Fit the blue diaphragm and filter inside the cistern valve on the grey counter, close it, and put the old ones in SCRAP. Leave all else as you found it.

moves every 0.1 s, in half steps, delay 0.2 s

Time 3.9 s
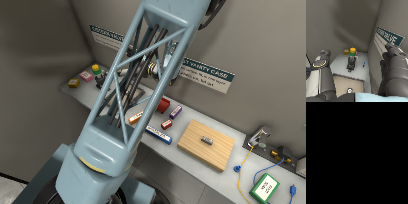C551 R450623415412508548547491588152t500408676i530590678m500590678r470590678e516514329

hold
R494500501498500497500
R487498505495500491500
R477496509489502481500
R468494512482504469500
R455492515474504460500
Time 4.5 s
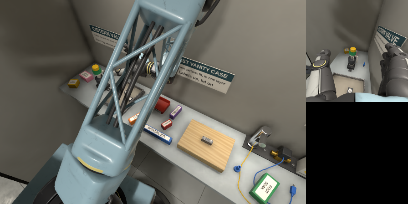C551 R448623416413513547547492588152t500408676i530590678m500590678r470590678e514513329

R448492519470504453500
R449492521471504452500
R453492519477504458500e412450466
R456492517478504462500
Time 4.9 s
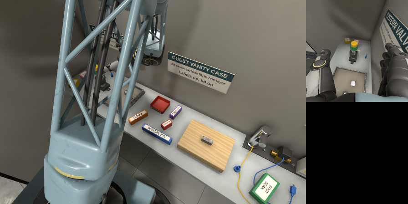C551 R439622420423547544547495588152t500408676i530590678m500590678r470590678e495498323

R461494516480504466500
R461496516481502467500e441484491
R463496515482502469500e452492498
R467496515483502471500e446494504
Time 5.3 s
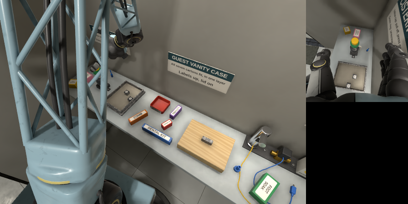C551 R430621423440571536548496588152t500408676i530590678m500590678r470590678e477489317

R462496514483502471500e439498511
R460500515482502469500e437504516
R463502515482502469500e439510522
R463502515479502468500e439516531
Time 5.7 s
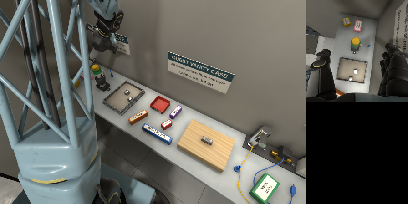C551 R422621426457587526548497588152t500408676i530590678m500590678r470590678e466488318

R459504517477502465500e439526543
R456510519476500463500e440536552
R459516517479500464500e438542556
R464522514482502469500
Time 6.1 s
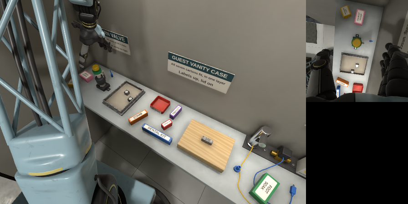C551 R414621430480597512548499587152t500408676i530590678m500590678r470590678e453492325

R476524507487502478500
R489526502493500488500
R499518498
hold
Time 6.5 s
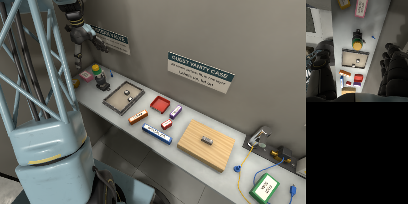C551 R408626432499600501549500587152t500408676i530590678m500590678r470590678e441500335

hold
R500500500
hold
R500500500500510500500
R500500500498524501500
R498500501498540501500
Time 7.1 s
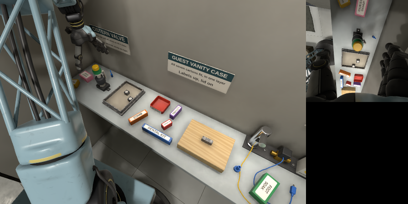C551 R408627432500600500549500587152t500408676i530590678m500590678r470590678e440502336

R498502501500552500500
R498500501500564500500
R497500502500570500500
R499500503500562500500
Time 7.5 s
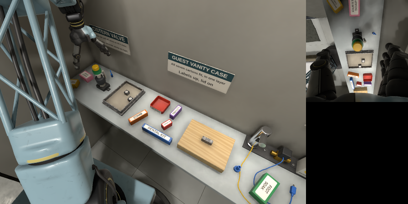C551 R408628433500600500571500570152t500408676i530590678m500590678r470590678e437502336

R498502501500548500500
R500500500500528500500
hold
hold
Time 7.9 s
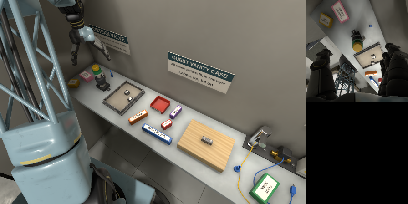C551 R407628433499600500595501531152t500408676i530590678m500590678r470590678e432502335

hold
Ri500504498r500504498
Ri500515493r500515493
Ri500524487r500524487
Ri500528483r500528483
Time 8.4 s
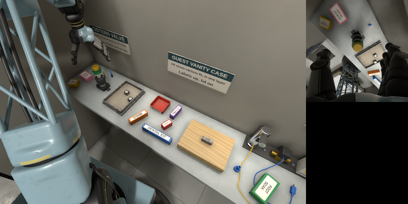C551 R407628433499600500596501527152t500408676i530591678m500590678r470591678e432502335

Ri500521485r500521485
hold
hold
hold
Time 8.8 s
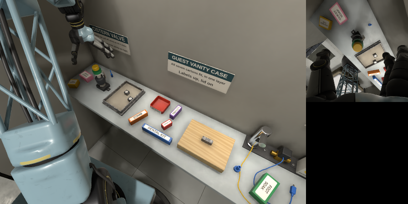C551 R407628433500600500596501527152t500407676i530620661m500590678r470620661e432502335

R500502500502514499500t500501500m500499500
R500504500501528497500t500504500m500496500
R500504500499542498500t500508500m500492500
R500502500500556500500t500510500m500490500
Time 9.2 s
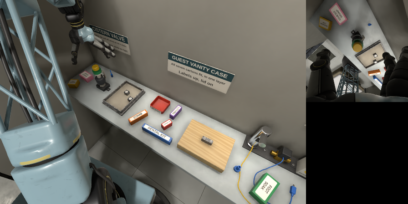C551 R407628433500600500597500524152t500408676i530624657m500590678r470624657e431502335

R502500499500568500500t500511500m500490500
R499498498500574500500t500509499m500490499
R500500500500576500500t500507499m500490499
R503500501500578500500t500506500m500490500
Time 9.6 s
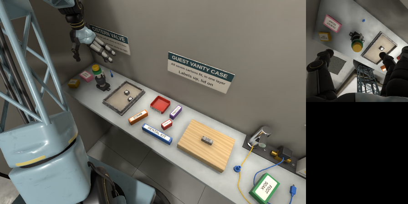C551 R407629433500600500599500483137t500418676i530624657m500579679r470624657e426503334

R502500499499578498500t500506500m500490500
R499504498499572498500t500507500m500489500
R498522501500544500500t500508500m500488500
R500540500500514500500t500508500m500488500
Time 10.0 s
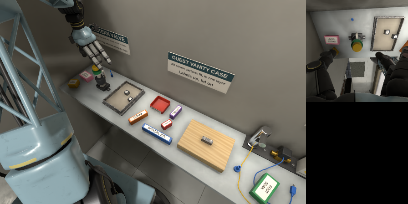C551 R407628433500600500572500431117t500426676i530624657m500566678r470624657e420504333

R503562501t500508500m500488500
R500574500t500509500m500488500
R500564500502500499500t500509500m500490500
R502542499t500509500m500495500
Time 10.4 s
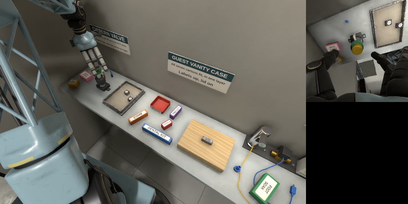C551 R407637433500600499557499418094t500435676i530624657m500552678r470624657e417508335

R501518497t500510500m500496500
Rt500509500m500498500
R500500500t500509500
Rt500500499m500499500
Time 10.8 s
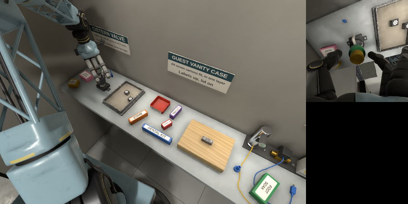C551 R407647433501600500557499418076t500444676i530624657m500543678r470624657e415511339

Rt500508499i500498502m500485498r500498502
Rt500501500i500501499m500499500r500501499
Rt500505500m500502500
R500500500t500503500m500507501
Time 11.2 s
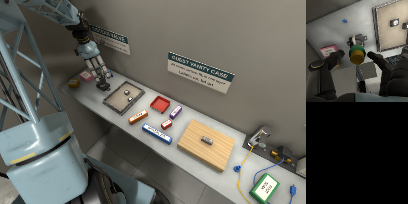C551 R407647433501600500557500418065t500451676i530624657m500539678r470624657e415512339

R503504501
R504504502i500502498m500496500r500502498
R503502501t500505500
Rt500505500m500495500
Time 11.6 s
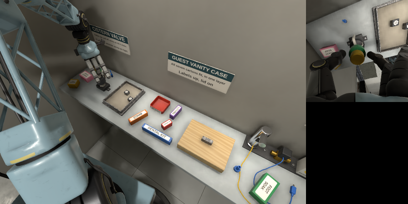C551 R407647433501600500557500418063t500455676i530623659m500541678r470623659e415512339

Rt500505500m500495500
R500500500t500505500m500495500
Rt500505500m500495500
Rt500505500m500500499
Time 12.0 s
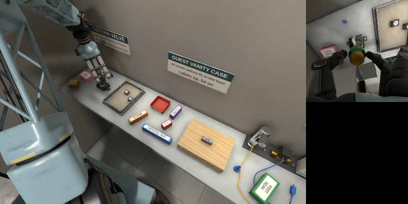C551 R408648434501600500557500418054t500459676i530622659m500536678r470622659e415512339

Rt500505500m500501500
Rt500503500m500494499
Rt500515496i500500499m500472492r500500499
Rt500528490i500496503m500454481r500496503
R500500500500498500500t500534486i500493506m500448474r500493506
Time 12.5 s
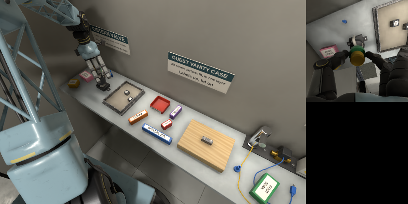C551 R407648434501600500557500418048t500464676i530622659m500536678r470622659e415512339

R502500499499490503500i500494505r500494505
R502498499499482503500t500535486i500495503m500448474r500495503
R502498499501472502500i500495503r500495503
R502498499500464500500i500497502r500497502
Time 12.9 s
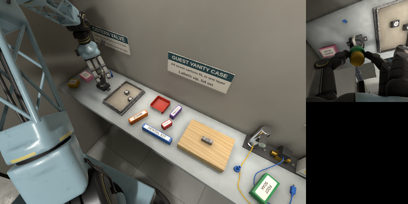C551 R408648434500600500559500420043t500466675i530614666m500532678r470614666e416512339

R502498499500456500500
R502498499501452502500
R502498499501450502500
R502498499500446500500
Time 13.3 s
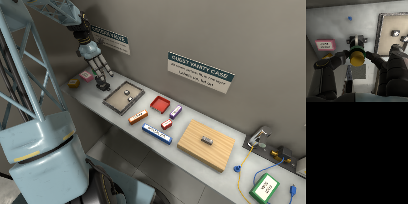C551 R408648434500600499578499438043t500466675i530605672m500532678r470605672e419511340

R502498499500438500500
R502496499501428502500
R502496499501418502500
R502496499501412502500
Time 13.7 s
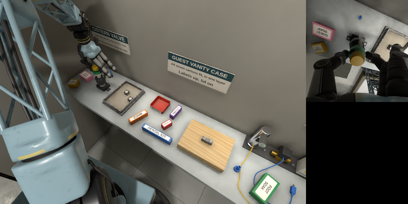C551 R408648434500600499597499475043t500466675i530606672m500532678r470606672e424511342

R503496501501410502500
R503496501501410502500e546498510
R503496501500410500500
R503496501500412500500
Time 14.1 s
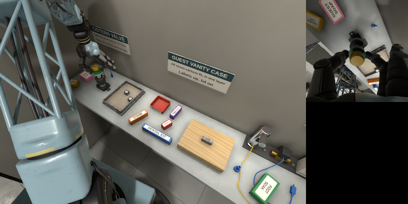C551 R407648433500600500592500539043t500466675i530606672m500532678r470606672e431510343

R503496501498412501500
R503496501498410501500
R503496501501410502500
R503496501501410502500
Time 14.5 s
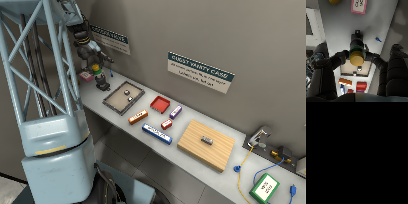C551 R407648433501600500547500588043t500466675i530606672m500532678r470606672e440510346

R504494502498410501500
R504494502498412501500
R504494502500412500500e547510512
R504494502500410500500
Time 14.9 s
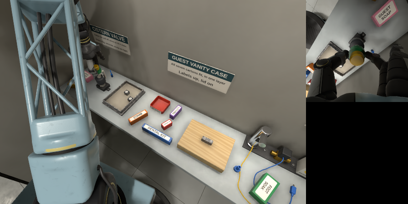C551 R407648433501600500480500598043t500466675i530606672m500532678r470606672e448511348

R504494502500410500500
R504494502500410500500
R504494502500410500500
R504494502500412500500
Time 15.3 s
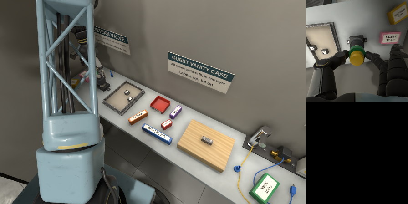C551 R407648433500600500423500564043t500466675i530606672m500532678r470606672e457514350

R504494502500412500500
R504494502499416498500
R504494502499428498500
R502494503502446499500
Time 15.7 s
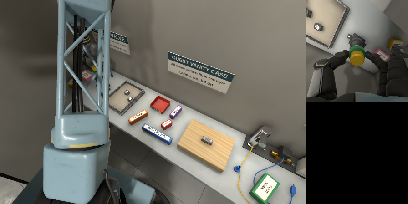C551 R407648433499600500400499501043t500466675i530606672m500533678r470606672e465517353

R504494502502474499500
R504494502500494500500
hold
hold
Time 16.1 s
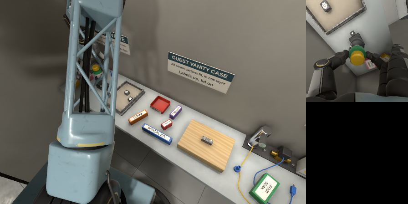C551 R408648433500600500408500461043t500466675i530606672m500533678r470606672e470519354

R500494500t500521493i500501499m500466488r500501499
R499494498t500504499i500501500m500494499r500501500
Rt500499500i500501500m500500501r500501500
Rm500500499
Rm500500499
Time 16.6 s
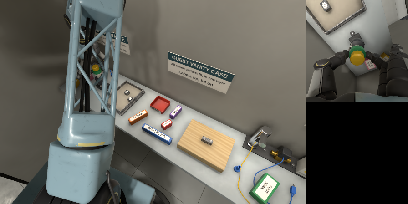C551 R408648433499600500408499461045t500466675i530604673m500534678r470604673e470519354

R501498497502502499500t500499500
R501500497500514500500t500496500m500503500
R499500498500530500500t500493500i500509494m500505500r500509494
R500500500500546500500t500493500i500511492m500505500r500511492
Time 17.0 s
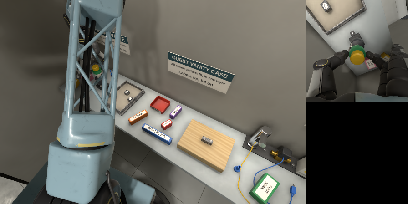C551 R408647433500600500407500462049t500464676i530605672m500536678r470605672e470519354

R500498500500560500500t500496500i500515488m500503500r500515488e480490493
R502498499500574500500i500511491r500511491
R500500500500582500500i500509492r500509492
R500500500500584500500
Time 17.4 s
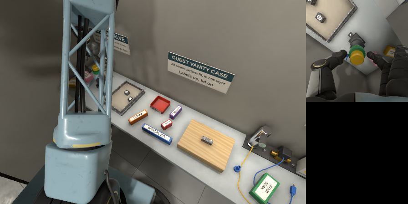C551 R407647433500600501400500494059t500458676i530615665m500540678r470615665e466517353

R500500500500584500500i500503497r500503497
R500500500500586500500
R500500500500586500500
R500498500500584500500
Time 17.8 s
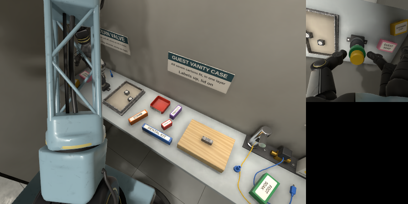C551 R408647433500600500416500554060t500457676i530623658m500540678r470623658e458514350

R502498499500584500500i500501500r500501500
R500500500500586500500
R499500498500586500500
R500500500500584500500
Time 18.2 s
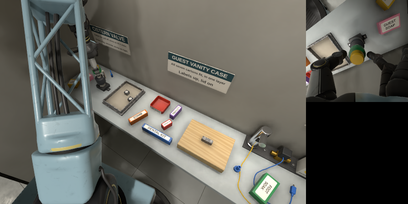C551 R408647433500600500467500594060t500457676i530625657m500540678r470625657e450511348

R500500500500584500500
R500500500500584500500
R500500500500586500500e473496493
R500500500500586500500
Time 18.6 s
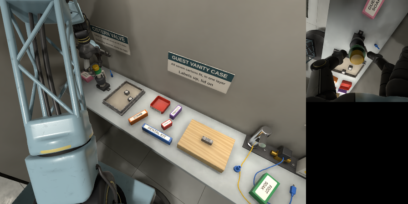C551 R408647433500600500531500595060t500457676i530625657m500540678r470625657e442510346

R500500500500584500500
R500500500500584500500
R502500499499584498500
R502500499499586498500
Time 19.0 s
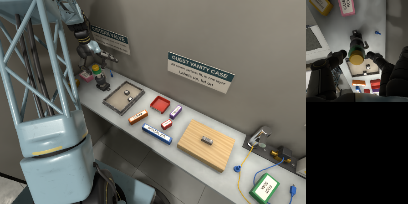C551 R408647433500600500582500557060t500457676i530625657m500540678r470625657e435509344

R500500500500586500500
R500500500500584500500
R500500500500584500500
R500500500499584498500
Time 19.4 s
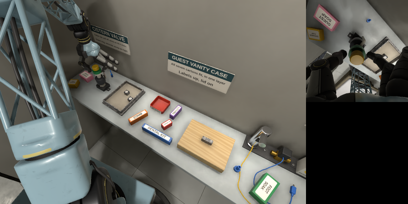C551 R408647433500600499600500495060t500457676i530625657m500540678r470625657e427510342

R500500500499584498500t500501500m500498500
R500500500502572499500t500505500m500495500
R502500499502556499500
R502498499499532498500t500505500m500495500
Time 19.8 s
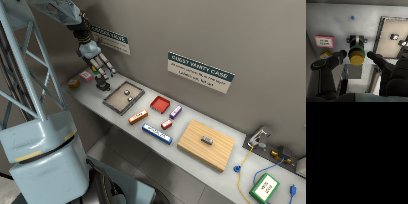C551 R408647433499600499576500436059t500458676i530625657m500540678r470625657e419511340

Rt500505500m500495500
R500500500500500500500t500505500m500495500
R502500499500496500500t500505500m500499500
R502500499500486500500t500503499i500499501m500493498
